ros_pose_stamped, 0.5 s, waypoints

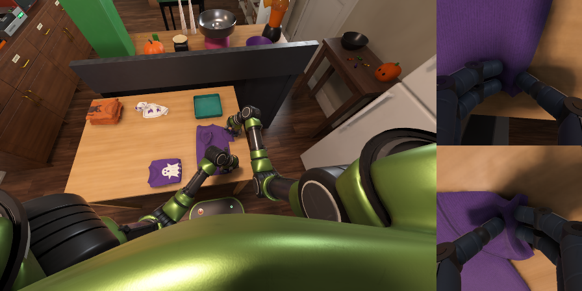R 554 -170 16, 0 2 -100, -42 -91 -2, 10, tips 0 -14 143, 12 13 144, -12 13 144. L 325 -100 17, 0 2 -100, -2 -100 -2, 14, tips 0 16 144, 12 -15 145, -12 -15 145. Base. Camera 94 -10 822, 43 -6 -90, -15 -99 0
right_pose: {position: {x: 0.5542, y: -0.1697, z: 0.0163}, orientation: {x: -0.976, y: 0.217, z: 0.002, w: 0.009}}
right_gripper: {position: 0.0102}
right_thumb: {thumb_x: 0.0000, thumb_y: -0.0141, thumb_z: 0.1431}
right_index: {index_x: 0.0115, index_y: 0.0134, index_z: 0.1443}
right_middle: {middle_x: -0.0115, middle_y: 0.0131, middle_z: 0.1444}
left_pose: {position: {x: 0.3253, y: -0.1003, z: 0.0170}, orientation: {x: -1.000, y: 0.010, z: -0.001, w: 0.009}}
left_gripper: {position: 0.0137}
left_thumb: {thumb_x: 0.0000, thumb_y: 0.0156, thumb_z: 0.1438}
left_index: {index_x: 0.0115, index_y: -0.0153, index_z: 0.1453}
left_middle: {middle_x: -0.0115, middle_y: -0.0151, middle_z: 0.1455}
base: {forward: 0.0000, left: 0.0000, turn_left: 0.000}

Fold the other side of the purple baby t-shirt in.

right_pose: {position: {x: 0.5539, y: -0.1697, z: 0.0158}, orientation: {x: -0.976, y: 0.217, z: 0.003, w: 0.009}}
right_gripper: {position: 0.0217}
right_thumb: {thumb_x: 0.0000, thumb_y: -0.0186, thumb_z: 0.1444}
right_index: {index_x: 0.0115, index_y: 0.0184, index_z: 0.1456}
right_middle: {middle_x: -0.0115, middle_y: 0.0181, middle_z: 0.1457}
left_pose: {position: {x: 0.3254, y: -0.1002, z: 0.0165}, orientation: {x: -1.000, y: 0.010, z: -0.001, w: 0.009}}
left_gripper: {position: 0.0117}
left_thumb: {thumb_x: 0.0000, thumb_y: 0.0126, thumb_z: 0.1427}
left_index: {index_x: 0.0115, index_y: -0.0130, index_z: 0.1449}
left_middle: {middle_x: -0.0115, middle_y: -0.0116, middle_z: 0.1449}
base: {forward: 0.0001, left: -0.0004, turn_left: 0.000}
